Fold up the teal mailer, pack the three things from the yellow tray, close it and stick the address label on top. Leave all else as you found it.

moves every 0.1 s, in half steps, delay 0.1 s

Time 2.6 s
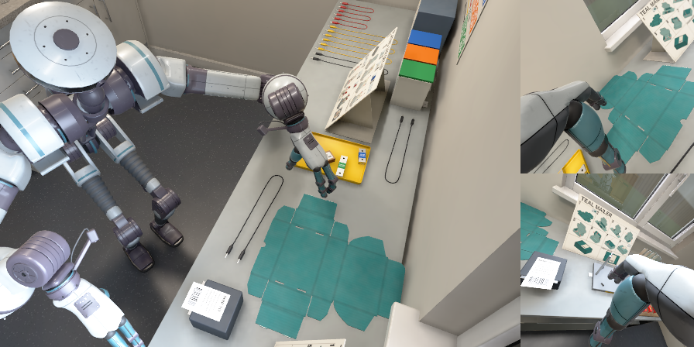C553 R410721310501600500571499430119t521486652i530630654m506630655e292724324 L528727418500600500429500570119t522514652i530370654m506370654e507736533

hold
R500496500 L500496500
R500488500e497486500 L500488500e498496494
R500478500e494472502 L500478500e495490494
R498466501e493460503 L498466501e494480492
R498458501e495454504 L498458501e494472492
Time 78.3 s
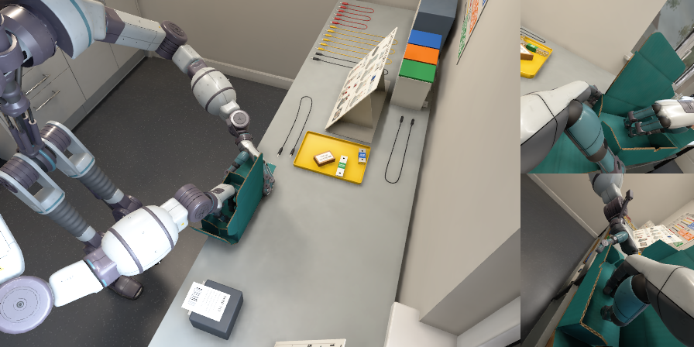C553 R466770414522597493546496589025t517536652i529579653m506583654e363703318 L478769443463541417409500541119t521515649i530362645m506364649e405710580

hold
Lm500508502
Li500501501
R495532497
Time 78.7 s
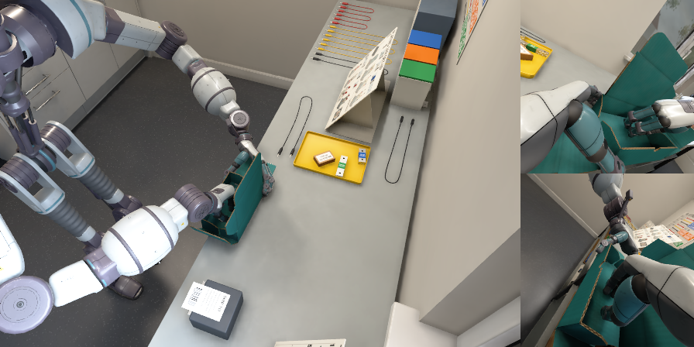C553 R466770414522597493546496589025t517536652i529579653m506583654e363703318 L478769443463541417409500541119t521514649i530362646m506364650e405710580

R495516497t504496501i501504501m500502500 Lt500484504
R495494497t504494501i501507501m500504500
R497454500502498503500t504492501i501508501m500505500 L502504496t499483504i500502501m500509503
R503414500507494502500t502498500i501502500m500500501 L496502501500498500500m499510503
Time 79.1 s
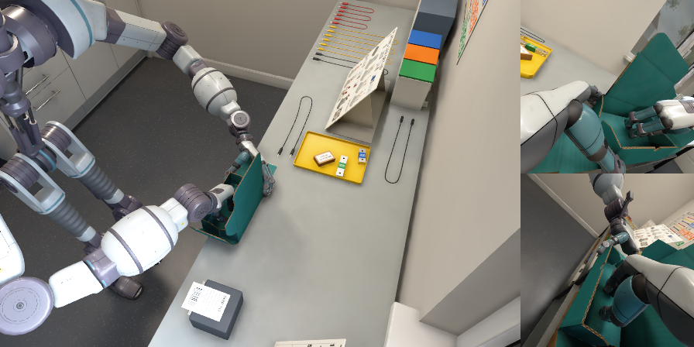C553 R465769414520598493546496589032t520532653i529584654m506585654e363702318 L479769442462541417409500541119t522513650i530362646m506363650e405710579

R501394492506490501500t501497500i500502500m500502500e510444471 L489502506t498483503i500503502m499512503
R494400479503488500500t500496500i500504500m500503500e503440465 L487504506498496501500i500504502m500513503
R488414450497484493500 L491504505
R486430424493478488500 L491504505501496502500
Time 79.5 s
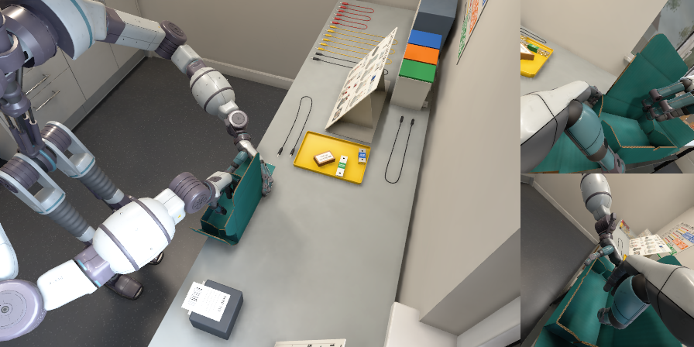C553 R465748412522598497540493592041t521527653i530589654m506589655e364693312 L477769443464540416408501539119t521512650i530361646m506363651e404710580

R501452418489480483500m500501500
R524468427488486479500
R550490447488494476500
R569500458492498473500
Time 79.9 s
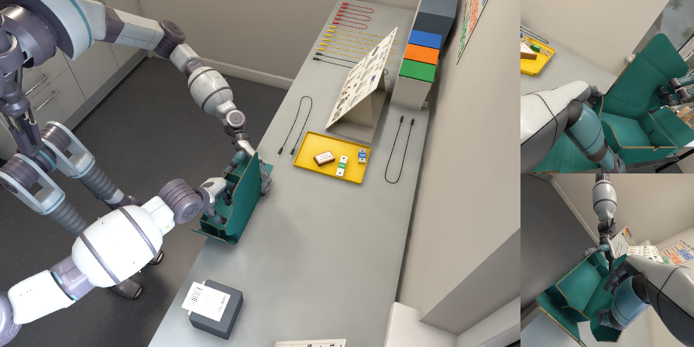C553 R468738396536593494528496596044t521526653i530590654m506590655e358684304 L476769443465541416408500538119t521512650i530361646m506363651e403709582

R572518468493500475500
R562528471494502477500
R508512488501504492500e488506497
R450482504511506507500e467490478 Lt494483503
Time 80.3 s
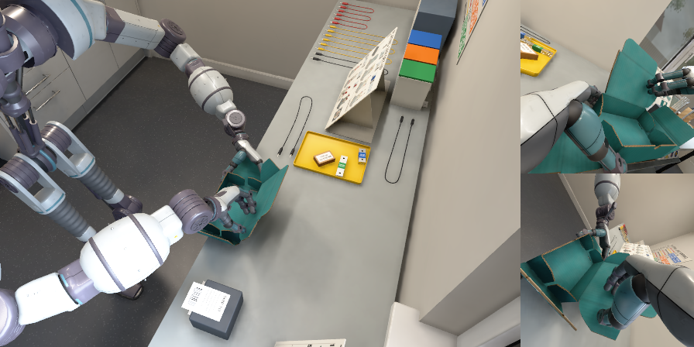C553 R481741390550586490527496596044t522526653i530590654m506591655e359686306 L476769443466541415407500537119t524513651i529359645m506363651e403709582

R415462506515506516500e451478467
R408468500519506521500
R416480472522506518500
R425498445527504517500
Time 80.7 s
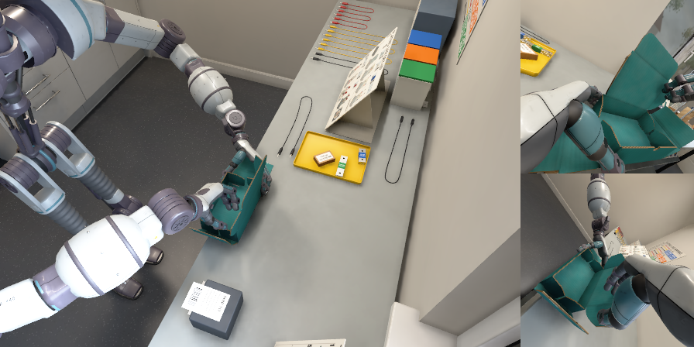C553 R465734391541591497532489594044t521526653i530590654m506590655e350683300 L476769443466541416407500538119t521512651i530361646m506362651e403709582

R433510423528504516500
R437518418528504513500 L499504498
R447540430527502512500
R459566448525500508500
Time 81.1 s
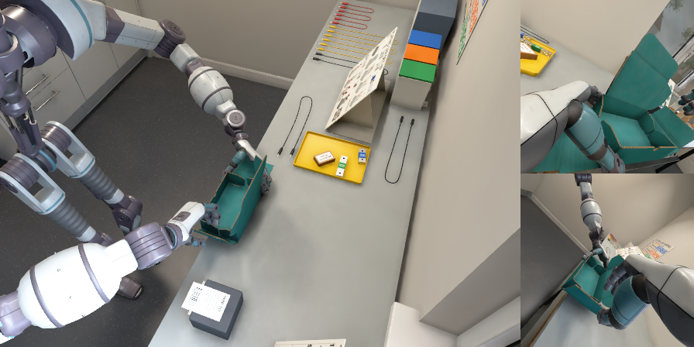C553 R452736377533594513536475590044t521526653i530591654m506590655e331681294 L476769443465541416408500538119t521512651i530361646m506362651e403709582

R472590468523498507500e464544513
R480598478521498507500
R488570489514498504500
R495534497
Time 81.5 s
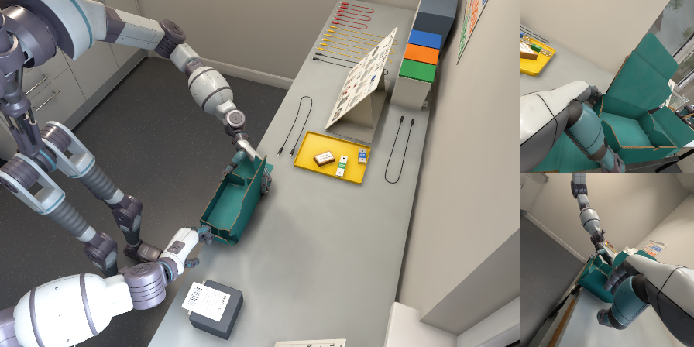C553 R446753371528592528536463585044t521526653i530590654m506590654e322689295 L476769443465541416408500538119t521512651i530361646m507363651e403709582

hold
hold
hold
hold
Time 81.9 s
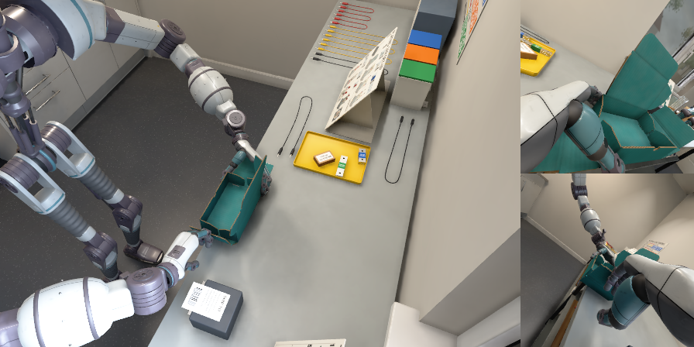C553 R446755371528592529536462585044t521526653i530590654m506590655e322691296 L476769443465541416408500538119t521512651i530361646m507363651e403709582

hold
R497502500
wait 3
Rt500499500i500501501
Rt500492501i499510502m500489494
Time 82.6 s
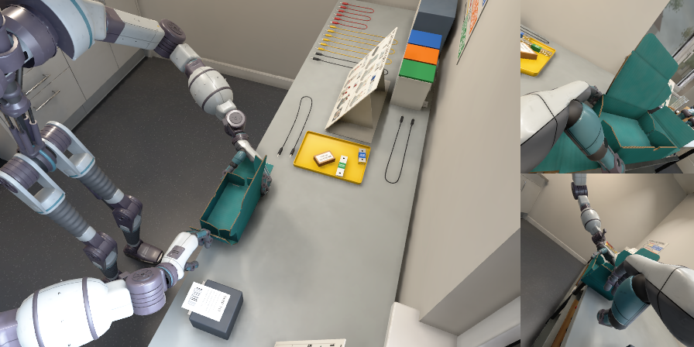C553 R445755371528592529536462585044t521526653i530591654m506590655e321691296 L476769443465541416408500538119t521512651i530361646m507362651e403709582

Rt500478502i496519502m501473476
Rt500469500i493531499m502466453
Rt500471497i493528496m502478455
Rt500481497i496517496m501493467
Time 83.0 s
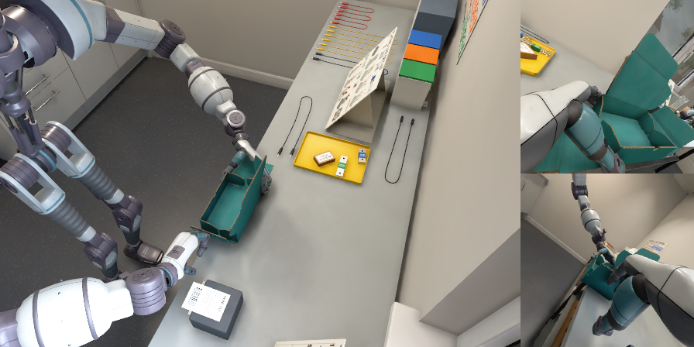C553 R445755371528592529536462585068t521500655i524619656m507557616e321691296 L476769443465541416408500538119t521512651i530361646m507362651e403709582

Rm501499486
Rm501500494
Rm500500498
R505502506502500499500t500503501i500497501
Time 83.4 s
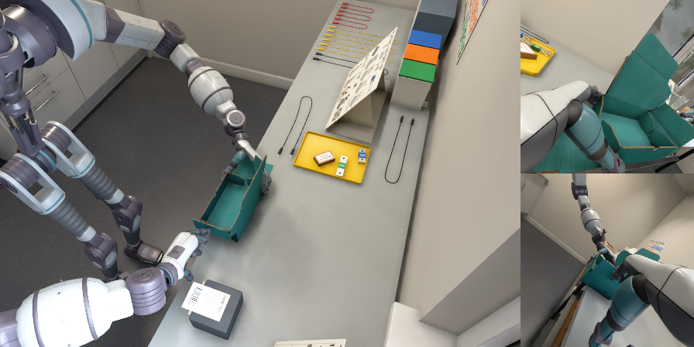C553 R445755371528592529536462585085t521486652i522629653m509554594e321691296 L476769443465541416408500538119t521512651i530361646m507362651e403709582

R514508517504500499500t500506502i500494502
R520510528506500498500t500509501i499492501
R519508531506500498500t500511501i500490501
R515506532506500498500t500511500i500491500
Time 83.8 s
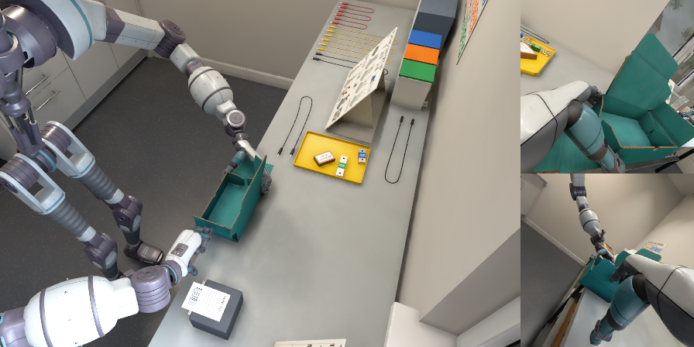C553 R448756375529590532536459584072t521494654i521620655m508554593e323694298 L476769443465541416408500538119t521512651i530361646m507363651e403709582

R512504531t500510500i500491500e515512509 Lt499484503i500505502m499514502
R512502531503500498500t500510500i500491500e515510509
R514498527503500498500t500510500i500491500e513508507
R512500524504500499500t500510500i500491500e511510507
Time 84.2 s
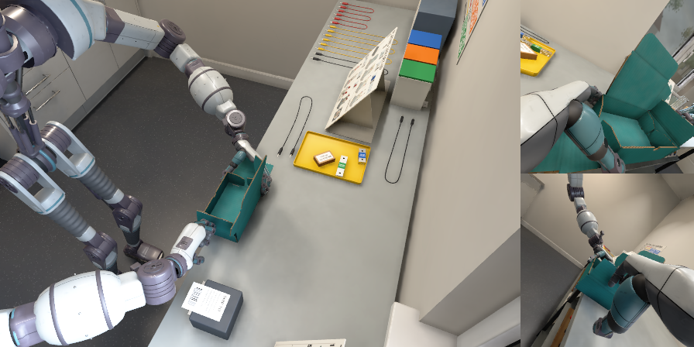C553 R451756381530589534535456583052t521508654i521607655m508554593e326697300 L476769443465541416408500538119t521513651i530361646m506363651e403709582

R510498522504500499500t500509500i500491500e511508507
R510498525503500498500t500509500i500496500
R512498524503500498500t500507500i500496500
R510500525t500502499i500495499m500500499
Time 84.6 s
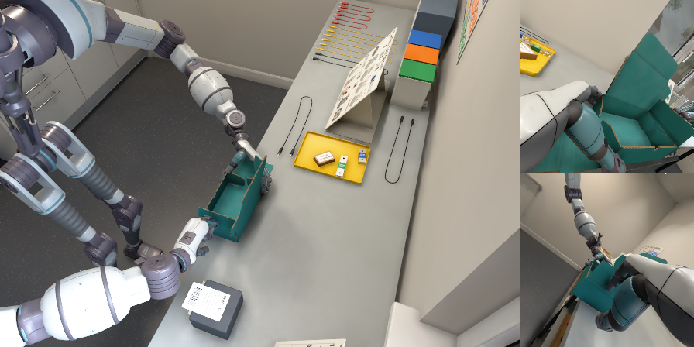C553 R453756386531588537535454582035t521519654i522595655m508554593e328699302 L476769443465541416408500538119t521513651i530361646m506363651e402709582

R510502522502500499500t500510498i501487498m500500497
R509504524502500499500t501516497i502484497m500499496
R509508524504500499500t500500501i499508501m500500501
R510506522i498517502
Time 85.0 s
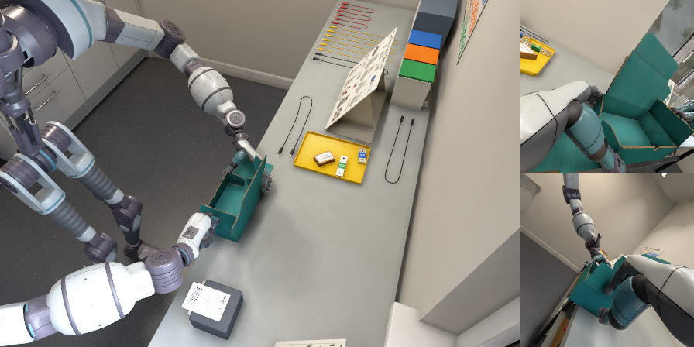C553 R454756390532587538534452581013t522532652i524577652m508553590e331701303 L476769443465541416408500538119t521513651i530361646m506363651e402710581

R510508522502500499500i497523503
R512506524502500499500t500497500i496525503m500501501
R510508525i496525503
R509512521i498517501
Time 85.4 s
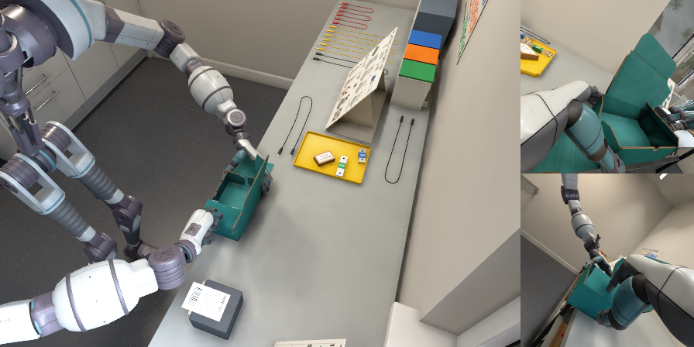C553 R456756394532586540534450580032t521523654i521597655m508554593e332703305 L476769444465541416408500538119t521513650i530361646m506363651e402709582

R508512517i499507500e514502504
R508510514i500501500e514500502
R508508514i500496500
R507506512i501493500
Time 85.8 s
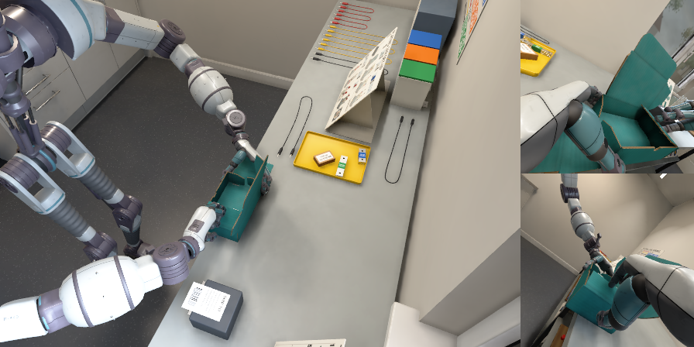C553 R458758397532586540534450580037t521523653i520606655m508554593e335705307 L476769444465541416408500538119t521513650i530361647m506363651e402709582

Ri501492500
Ri501492500
Ri501492500
Ri501491500
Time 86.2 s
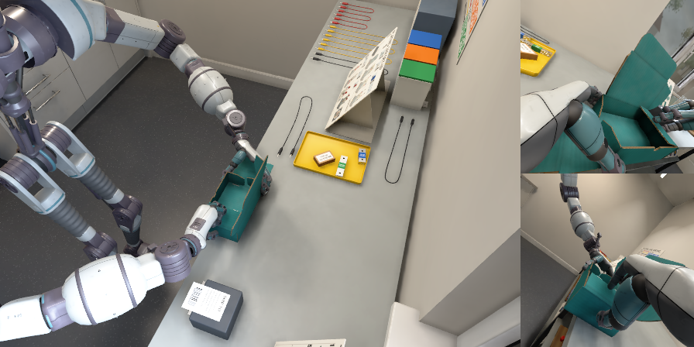C553 R458758399533586540534450580034t521523653i521600655m508554593e336705307 L476769443465541416408500538119t521513651i530361647m506363651e403709582

Ri501491500
Ri501492500
Ri501493499
Ri501493499
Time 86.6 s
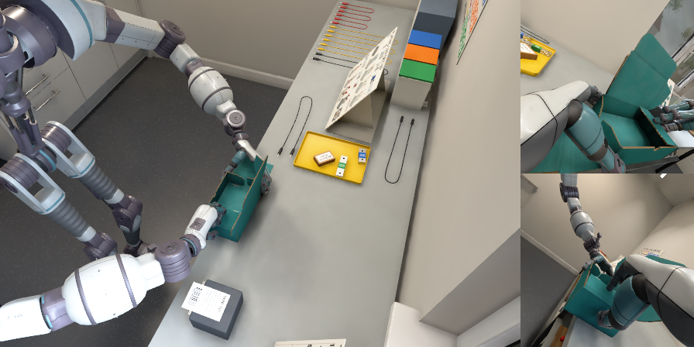C553 R458758399533586540534450580031t521523653i521594655m508554593e336705307 L476769443465541416408500538119t521513651i530361647m506363651e403710582

hold
hold
R501506502497500502500t500503500 Lt498480503i500505502m499514503
R504508505492498506500t500505500i501495500 Lt498479503i500506502m499515503
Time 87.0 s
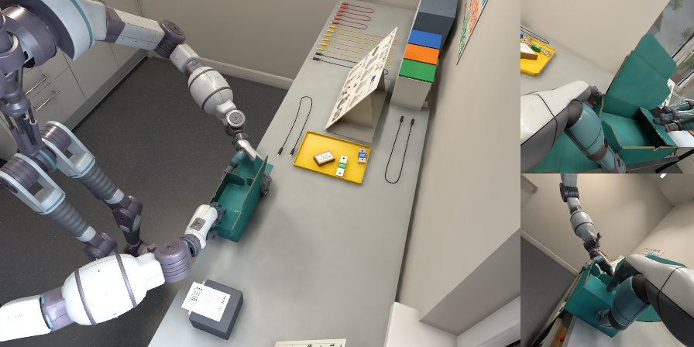C553 R458758399533586540534450580030t521523653i522592655m508554593e336705307 L476769443465541416408500538119t521513651i530361647m506363651e403710582

R508510507489498509500
R511510507488498510500t500504500i500501500
R509514508483498514500t500501500i500499500
R508516507478498517500t500505499i500494499m500500498 Lt498480503
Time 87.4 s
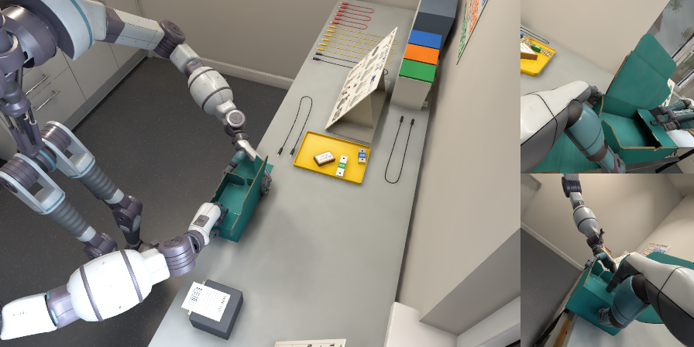C553 R459760400527590534536458583025t521527653i522591655m508554593e341702307 L476769443465541416408500538119t521513650i530362646m506363651e402710582

R505516506473498521500m500500497e563446493 Lt499491502i500503501m500507501
R504518505472498522500m500500497e566448499 Lt501500500i500501500m500501500
R505516503471498521500m500500498e568452505 Lt500501500i500499500m500499500
R502518503469498522500t500505499i500497500 Lt500501499i500499499m500500499
